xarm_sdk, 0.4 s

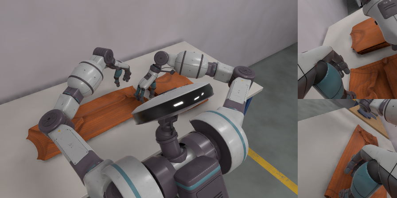R 650 -275 866, 0 0 -100, -2 100 0, 45, tips 21 25 153, 30 90 155, 6 91 154. L 817 -212 908, -2 1 -100, -29 96 2, 51, tips 21 -22 153, 30 -93 155, 6 -93 155. Base. Camera -195 379 1792, 59 -47 -66, -59 -80 4
right.set_servo_cartesian([650.3, -275.3, 865.7, -179.9, -0.1, -179.0])
right.set_gripper_position(320)
right.move_thumb(21.4, 25.2, 153.2)
right.move_index(30.2, 90.3, 154.7)
right.move_middle(5.5, 90.7, 154.1)
left.set_servo_cartesian([816.6, -212.2, 907.7, 179.1, -0.6, -163.3])
left.set_gripper_position(365)
left.move_thumb(21.5, -21.9, 153.4)
left.move_index(29.6, -93.4, 154.7)
left.move_middle(5.7, -93.4, 154.7)
base.move(0.0, 0.0, 0.0)

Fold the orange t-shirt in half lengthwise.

right.set_servo_cartesian([650.3, -275.1, 865.8, -180.0, -0.1, -179.2])
right.set_gripper_position(321)
right.move_thumb(21.6, 25.4, 153.2)
right.move_index(30.2, 90.4, 154.7)
right.move_middle(5.6, 90.4, 154.0)
left.set_servo_cartesian([820.8, -250.9, 888.0, 179.4, -0.6, -171.1])
left.set_gripper_position(339)
left.move_thumb(21.4, -24.4, 152.9)
left.move_index(29.6, -91.8, 155.1)
left.move_middle(5.7, -91.2, 154.3)
base.move(0.1, 0.0, 0.0)
